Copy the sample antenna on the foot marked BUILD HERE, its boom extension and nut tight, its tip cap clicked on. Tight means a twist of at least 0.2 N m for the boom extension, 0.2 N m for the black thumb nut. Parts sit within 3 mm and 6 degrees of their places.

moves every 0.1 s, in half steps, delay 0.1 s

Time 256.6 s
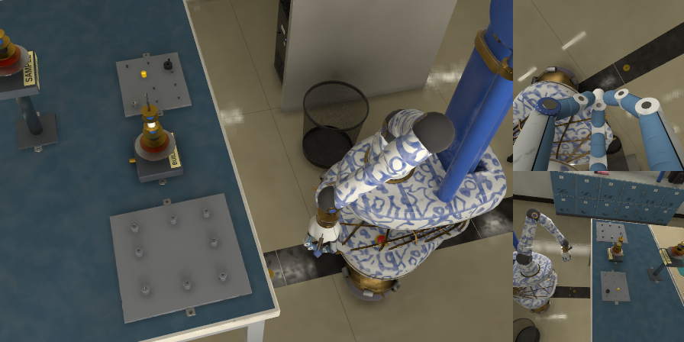C555 R563888461500600500431500572013t500487646i513508646m487507646e614762468

R500458500e500458500
R500458500i493495497m507496497e500458500
R500458500e500458500
R500460500e500460500
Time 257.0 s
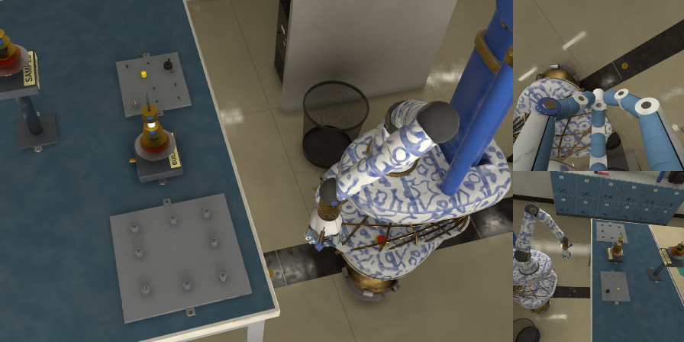C555 R563877461500600500431500572013t500487646i513508646m487508646e614753468

R500462500e499462497
R500460500e501460498
R500456500e502458501
R500458500e499458502
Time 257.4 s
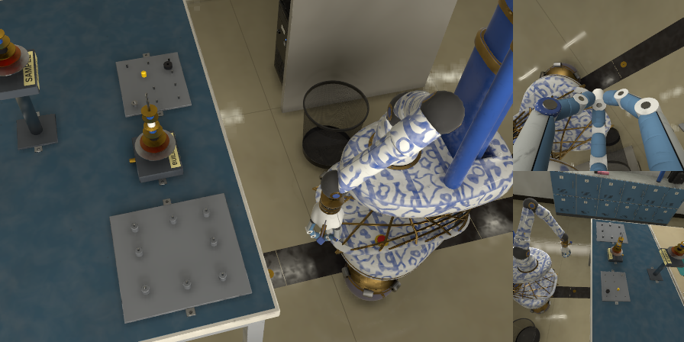C555 R563868461500600500431500572013t500487646i513508646m487508646e614744468

R500462500e500460500
R500462500e500460500
R500460500e500460500
R500460500e500460500
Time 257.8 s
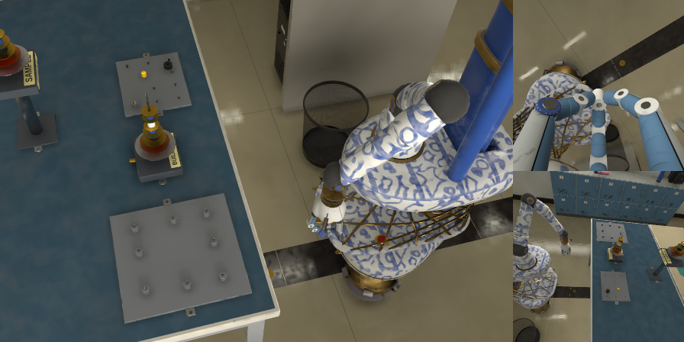C555 R563860461500600500431500572013t500487646i513508646m487508646e614735468

R500460500e500460500
R500460500e500460500
R500460500e501460498
R500458500e502458501
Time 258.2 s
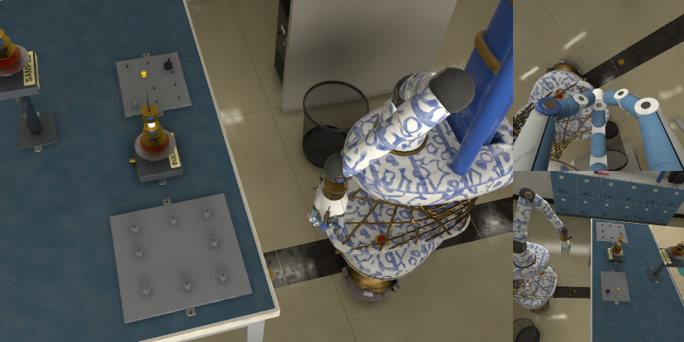C555 R563851461500600500431500572013t500487646i513508646m487508646e614726468

R500462500t501506498i493494496e500462500
R500464500e500462500
R500462500e500462500
R499462502e500462500
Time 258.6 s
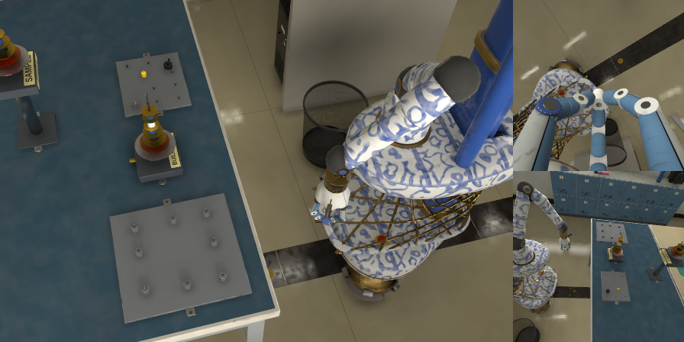C555 R563843461500600500431500572013t500486646i513507646m487508646e614718468

R499462502e501462498
R500460500e500460500
R500458500e502458501
R500460500e500460500
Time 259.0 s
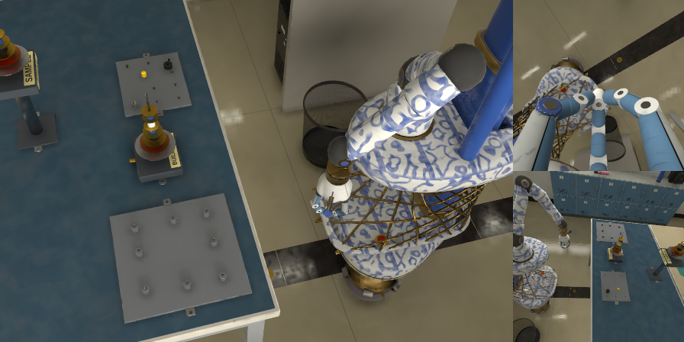C555 R563834461500600500431500572013t500486646i513507646m487508646e614709468

R500462500e500460500
R500462500e500462500
R500462500e500462500
R500460500e500460500
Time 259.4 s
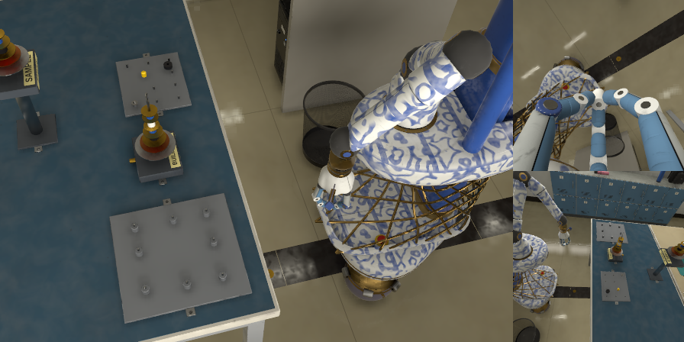C555 R563826461500600500431500572013t500486646i513507646m487508646e614701468

R500460500e500460500
R500462500e500462500
R500462500t501506497i492496496m506495497e500462500
R500460500e500460500
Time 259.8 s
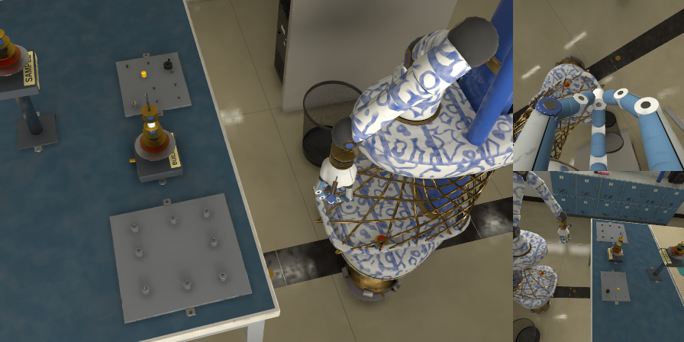C555 R563817461500600500431500572013t500486646i513507646m487508646e614692468

R500460500e501460498
R499464502e499462497
R499470502e495466496
R500476500e496470494
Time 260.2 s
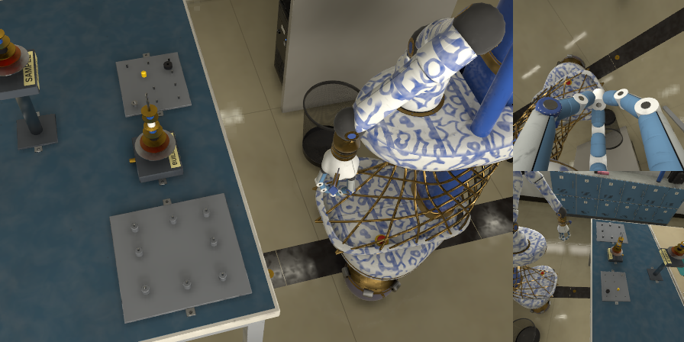C555 R563809461500600500431500573013t500486646i513508646m487507646e614684467

R500482500e497480497
R500488500e500488500
hold
hold
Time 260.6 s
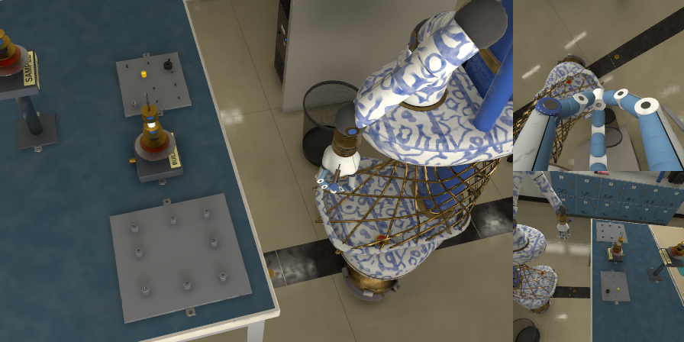C555 R563806461500600500431500572013t500486646i513508646m487507646e613679467

hold
R500494500
R500480500e502482501
R500464500e500464500
R500452500e501454503
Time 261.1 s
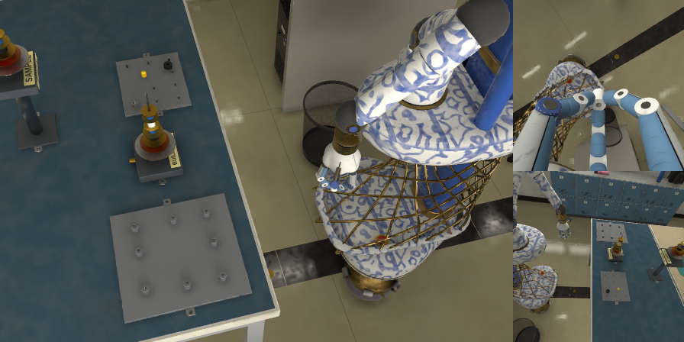C555 R563803461500600500431500572013t500486646i513508646m487507646e614678467

R500450500e504454506
R500454500e505456504
R500458500e502460501
R500462500e501462498
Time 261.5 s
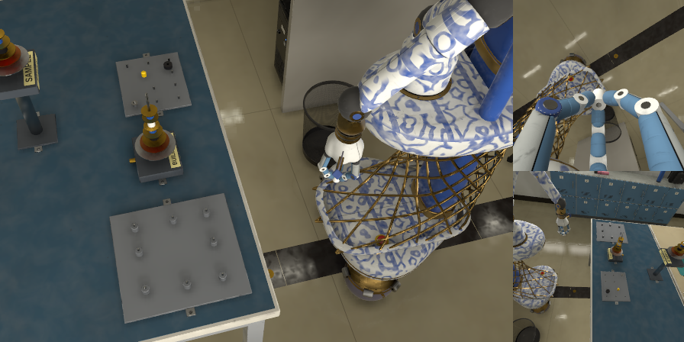C555 R563792461500600500431500572013t500486646i513508646m487507646e614668468

R500464500e499462497
R499472502e494466493
R499486502e494480493
hold
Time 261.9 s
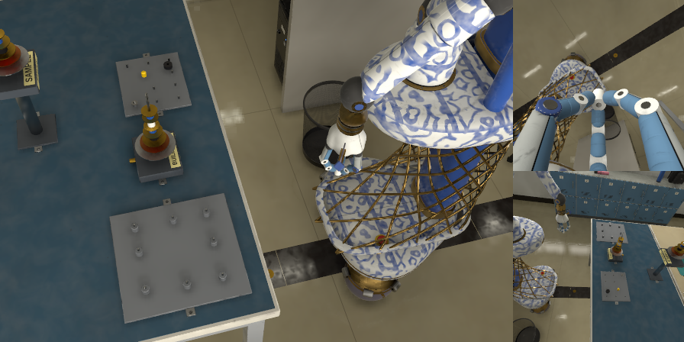C555 R563786461500600500431500572013t500486646i513508646m487507646e614660467

hold
Ri493494496m507497497
hold
R500498500500498500500
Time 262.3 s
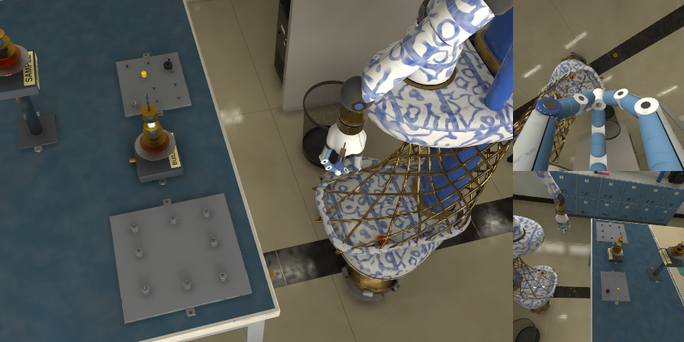C555 R563786461500600500431500572013t500486646i513507646m487508646e613659467

R496492498500494500500
R492482499500488500500
R488470497500478500500
R484462496500470500500
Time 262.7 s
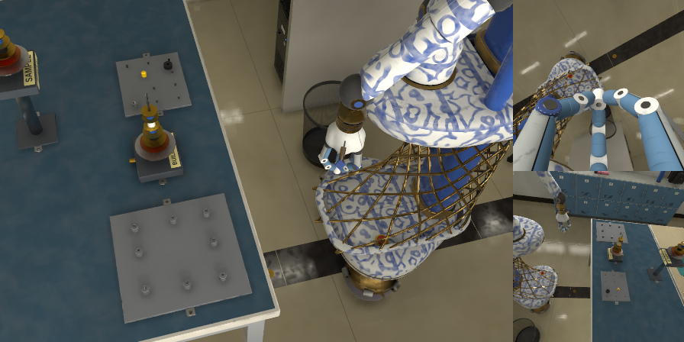C555 R562783461500600500426500567013t500486646i513507646m487508646e613658468

R482456497500468500500t501506497i492495496m506495496
R480454496502466501500
R478454495502464501500
R480454496500464500500
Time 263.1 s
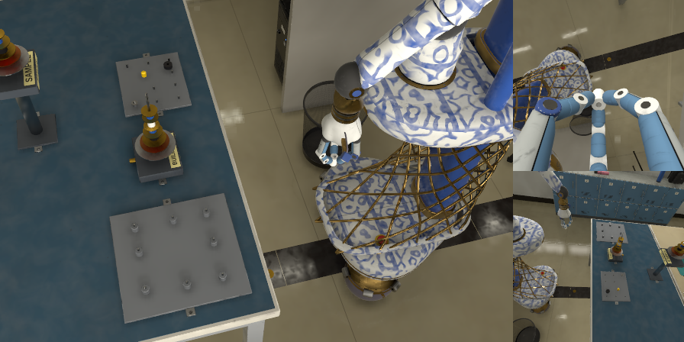C555 R558775460500600500413500550013t500486646i513507646m487507646e614654473

R477452497500464500500
R477452497500464500500
R477452497500464500500
R476454501500464500500
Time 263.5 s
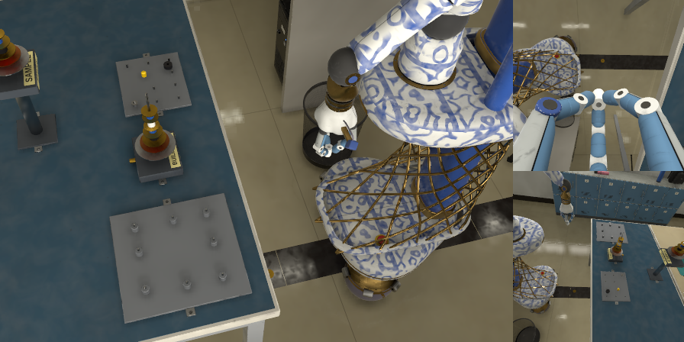C555 R554765459500600500403500524013t500486646i513507646m487507646e613650480

R475454502502464501500
R472454503502464501500e495492517
R473458506500466500500e493492517
R473460508500466500500
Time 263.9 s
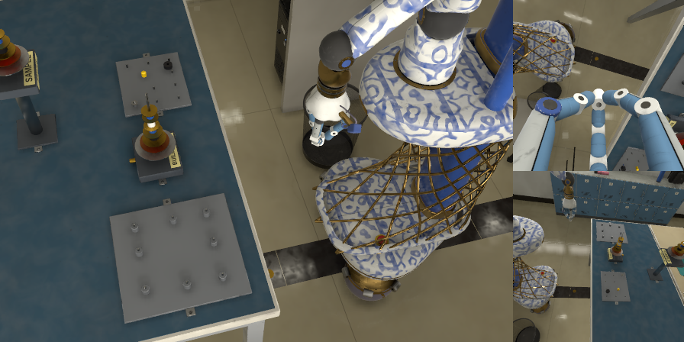C555 R547753459500600500400500493013t500486646i513507646m487507646e611647485

R473462508500464500500
R475466509500464500500
R474468511500464500500
R472470514502464501500
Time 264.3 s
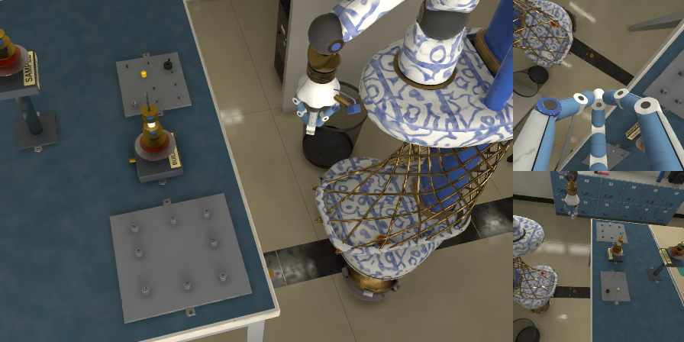C555 R542746461500600500405500470013t500486646i513507646m487507646e608645489

R472470514502464501500
R472470514500466500500
R471470518500466500500
R470470520500464500500
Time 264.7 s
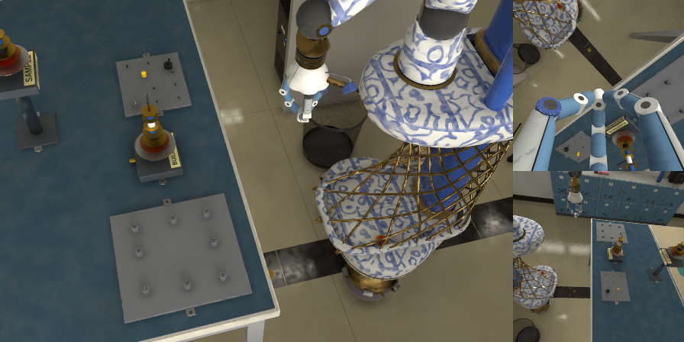C555 R536740464500600500416500445013t500486646i513507646m487507646e605644492

R470468520500464500500
R468468519500464500500t501506497m505496497
R467470521502464501500
R467470521502464501500
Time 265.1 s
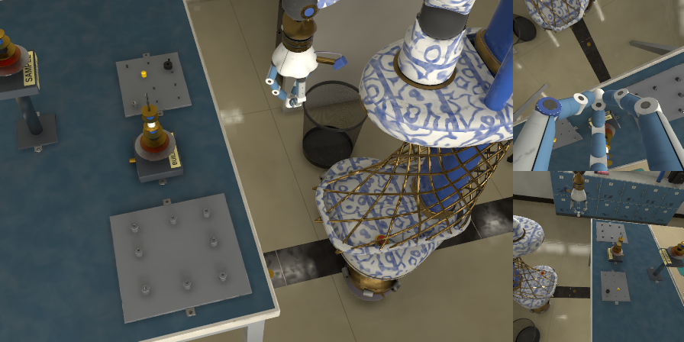C555 R528732469500600500437500422013t500486646i513507646m487507646e602644494

R467470521500464500500e486504498
R467470521500464500500
R471470518500468500500
R473472517499470502500
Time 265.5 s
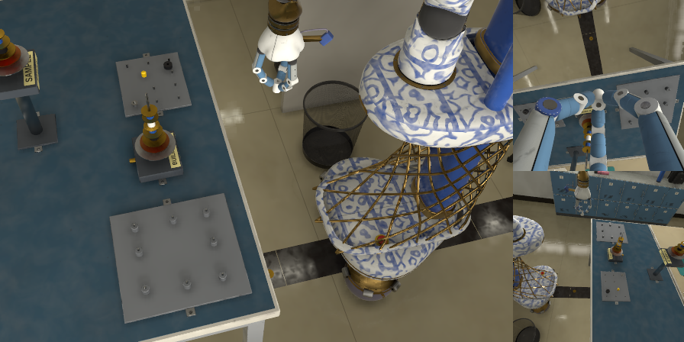C555 R522726472500600500457500410013t500486646i513507646m486507646e598645494

R479480513499476502500
R486488507500486500500
R494494504502494501500
hold
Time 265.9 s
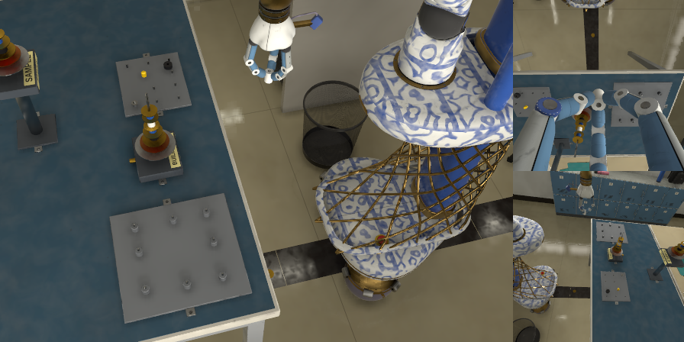C555 R517722475500600500474500403013t500486646i513507646m486507646e595645495

R500500500500500500500
hold
hold
hold
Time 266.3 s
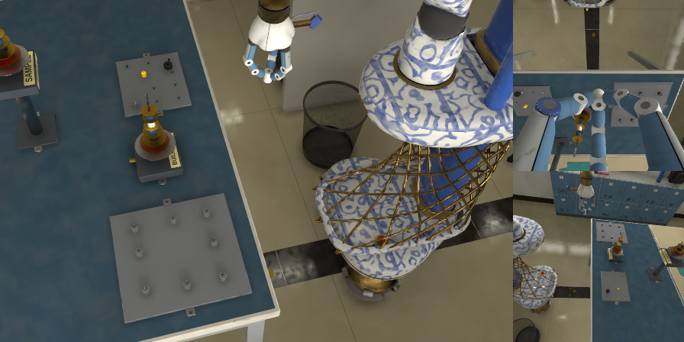C555 R517722475500600500475500403013t500486646i513507646m486507646e595646495

B505500500
B514500500
B524500500
B531500499
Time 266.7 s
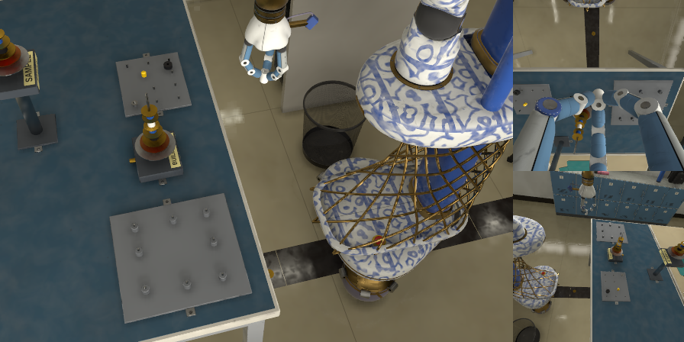C555 R514722474500600500475500403013t500486646i513507646m486507646e593646494

B535500499
B536500500
B534500500
B530500500
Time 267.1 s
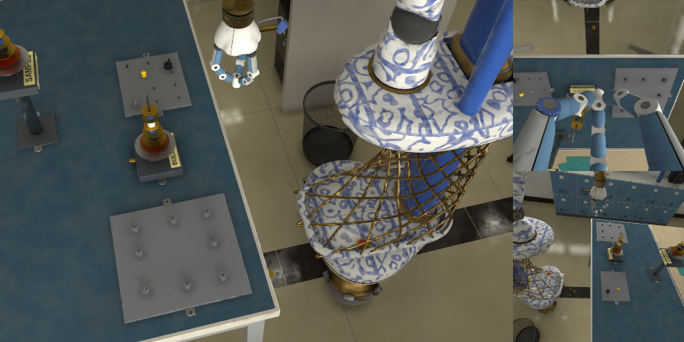C555 R499722471500600500474500403013t500486646i513507646m486507646e578646491

B522500499
B514500500
hold
hold
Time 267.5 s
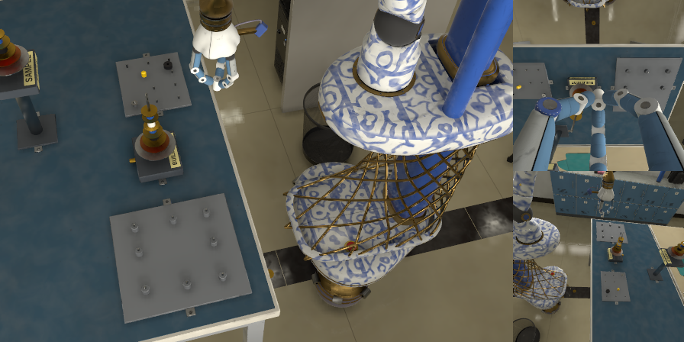C555 R490722469500600500474500403013t500486646i513507646m486507646e568646489

hold
hold
hold
hold
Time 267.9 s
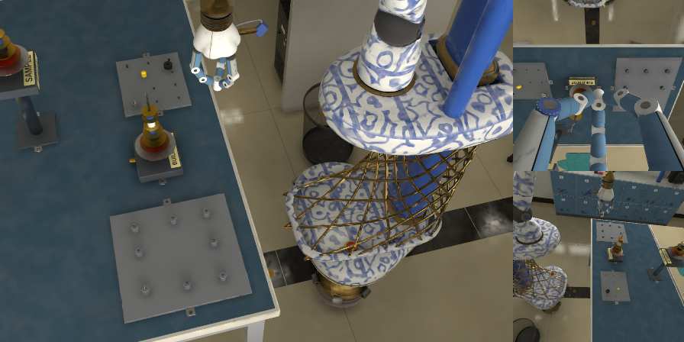C555 R490722469500600500474500403013t500486646i513507646m486507646e568646489

R485500504
R465502507
R439506511
R420508514
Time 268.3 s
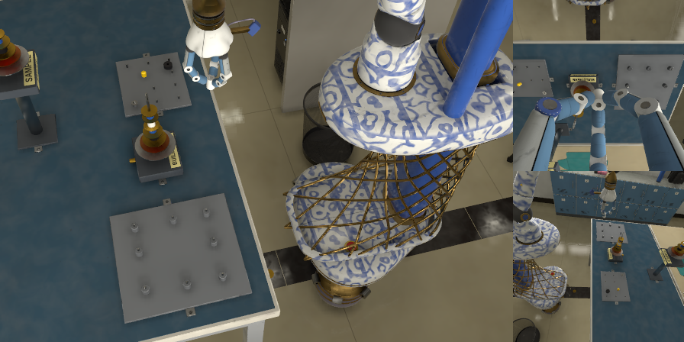C555 R485722470500600500474500403013t500486646i513507646m486507646e565647487

R408508517
R403508519
R404508520
R410508518
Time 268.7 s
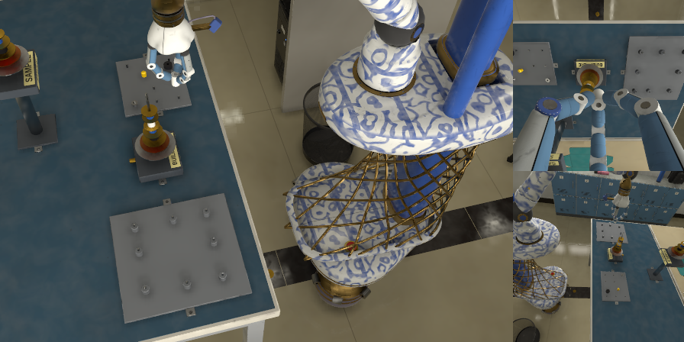C555 R465724474501600500474500403013t500486646i513507646m486507646e548658483

R429508513
R448510510
R471516507
R488522502
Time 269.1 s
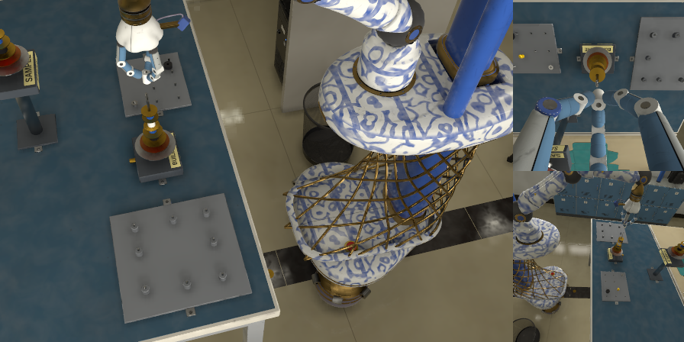C555 R451726477501600500474500403013t500486646i513507646m486507646e532671486

R496514498
hold
hold
R502500501
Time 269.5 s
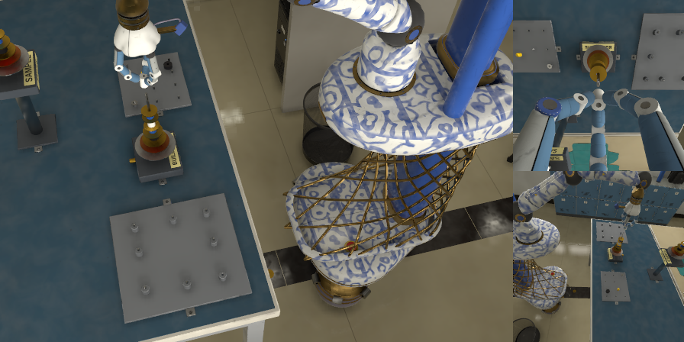C555 R450729477500600500474500403013t500486646i513507646m486507646e531672486

hold
Ri492495495m506497498
R500502500
R500514500
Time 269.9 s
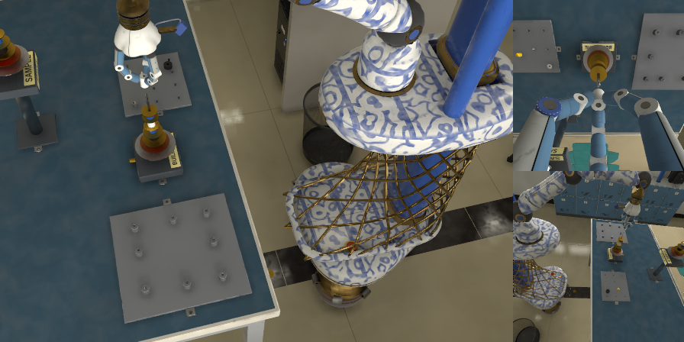C555 R450729477500600500474500403013t500486646i512507646m486507646e531672486

R502526501502498501500e504504486
R500526500e504504486
R500522500500500500500
R500518500
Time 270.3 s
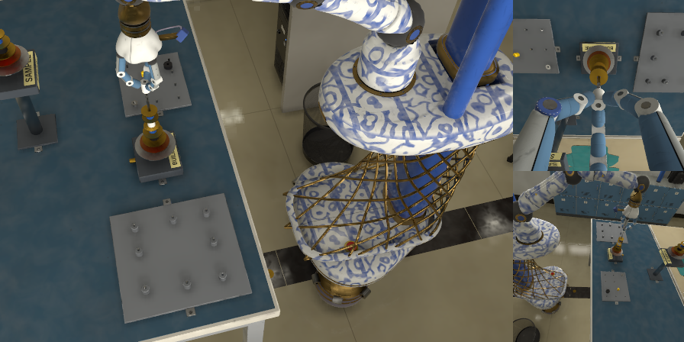C555 R450734477500600500475500403013t500486646i512507646m486507646e532672484

R500512500
R501506498
hold
hold
